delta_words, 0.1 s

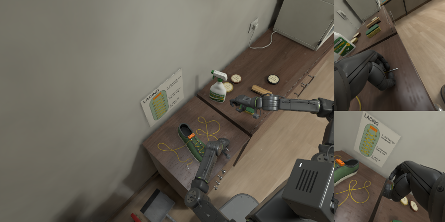R 254 1042 600, -34 94 4, -68 -28 68, 6, tips 14 26 90, 15 53 91, 5 36 62, -8 33 55, -18 33 50. L 226 1298 467, 17 98 -11, -54 0 -84, 6, tips 15 -26 90, 15 -53 92, 5 -36 62, -8 -34 55, -18 -33 50. Base. Camera 1295, -9 86 50, 99 10 0

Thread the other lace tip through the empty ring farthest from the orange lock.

R right 0 open 1t500500500i500499500m500500501r500500500l500500500 L down 1 close 6t500496500i500505500m500500500r500500500l500500500 B500500500
